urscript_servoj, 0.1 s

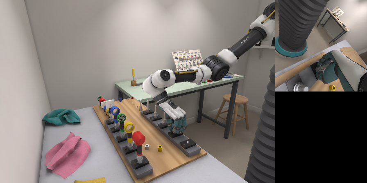R joints 35 31 56 60 -109 -109, 441 -407 64, 0 0 -100, -17 99 0, 18, tips 15 27 124, 23 61 125, 6 60 125, -10 40 66, -21 40 59. Torso joints 442. Base. Camera 979 -102 459, -67 -66 -34, -69 72 -4
servoj([0.6117, 0.5475, 0.9693, 1.0493, -1.9070, -1.9097])
rq_move(207)
set_thumb([0.015, 0.027, 0.124])
set_index([0.023, 0.061, 0.125])
set_middle([0.006, 0.060, 0.125])
set_ring([-0.010, 0.040, 0.066])
set_little([-0.021, 0.040, 0.059])
set_torso([0.442])
set_base([0.000, 0.000, 0.0000])

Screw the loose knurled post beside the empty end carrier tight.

servoj([0.5266, 0.5932, 1.0824, 1.1440, -1.8119, -1.7273])
rq_move(215)
set_index([0.023, 0.057, 0.125])
set_middle([0.006, 0.055, 0.125])
set_base([0.000, 0.000, 0.0001])
